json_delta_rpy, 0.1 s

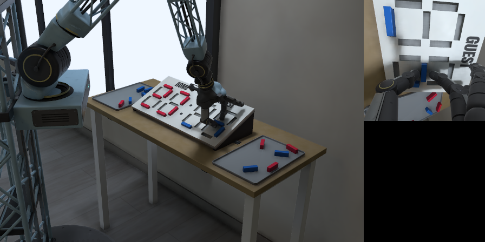R 666 138 86, 33 24 -91, 74 53 41, 21, tips 0 -23 176, 30 113 167, 0 21 178, -30 112 167. Base. Camera 331 -1405 822, 11 90 -43, 99 -12 1

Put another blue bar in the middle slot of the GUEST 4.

{"arm": {"position": {"x": 0.1, "y": -2.1, "z": 5.3}, "grip": 0.23, "thumb": {"thumb_x": 0.0, "thumb_y": 1.7, "thumb_z": 0.1}, "index": {"index_x": 0.0, "index_y": 1.6, "index_z": -1.2}}}
